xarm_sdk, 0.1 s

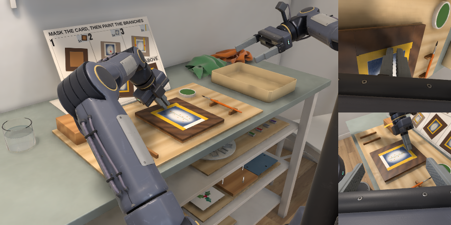R 529 -260 222, 11 91 -41, 99 -12 0, 110. L 622 -19 43, 20 -59 -79, 25 -74 62, 5. Base. Camera -265 373 506, 81 -37 -45, -41 -91 3
right.set_servo_cartesian([529.2, -259.8, 222.4, -179.9, -65.9, 82.8])
right.set_gripper_position(850)
left.set_servo_cartesian([622.4, -19.5, 43.0, 141.7, -0.1, 18.9])
left.set_gripper_position(41)
base.move(0.0, 0.0, 0.0)

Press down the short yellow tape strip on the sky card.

right.set_servo_cartesian([529.4, -259.6, 222.3, -179.9, -65.9, 82.8])
left.set_servo_cartesian([614.1, 6.0, 42.2, 142.1, 0.0, 18.7])
left.set_gripper_position(62)
base.move(0.0, 0.1, 0.0)
